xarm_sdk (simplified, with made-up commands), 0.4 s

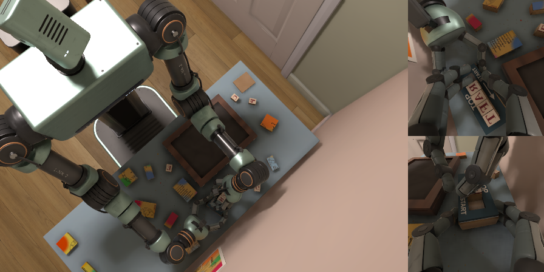R 532 48 26, -8 88 -47, 100 10 1, 60, tips 0 -37 145, 12 38 147, -12 41 146. L 510 63 76, -6 -56 -82, -91 38 -19, 17, tips 0 19 145, 12 -17 147, -12 -13 145. Base. Camera 478 39 1361, -13 11 -99, 64 77 0
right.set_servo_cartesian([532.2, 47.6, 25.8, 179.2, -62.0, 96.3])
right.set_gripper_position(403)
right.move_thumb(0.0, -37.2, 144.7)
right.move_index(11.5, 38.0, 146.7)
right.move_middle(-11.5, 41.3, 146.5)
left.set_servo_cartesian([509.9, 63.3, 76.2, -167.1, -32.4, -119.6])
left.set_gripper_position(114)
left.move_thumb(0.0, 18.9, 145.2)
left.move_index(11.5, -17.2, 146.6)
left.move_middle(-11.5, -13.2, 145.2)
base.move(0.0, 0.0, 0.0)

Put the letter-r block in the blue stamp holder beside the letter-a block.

right.set_servo_cartesian([531.7, 46.7, 24.2, 180.2, -61.9, 95.4])
right.set_gripper_position(305)
right.move_thumb(0.0, -11.9, 137.3)
right.move_index(11.5, 18.1, 143.6)
right.move_middle(-11.5, 18.1, 142.6)
left.set_servo_cartesian([503.9, 92.6, 84.2, -167.1, -32.9, -107.1])
left.set_gripper_position(243)
left.move_thumb(0.0, 27.1, 145.2)
left.move_index(11.5, -26.5, 146.5)
left.move_middle(-11.5, -26.1, 146.4)
base.move(0.1, -0.2, 0.0)
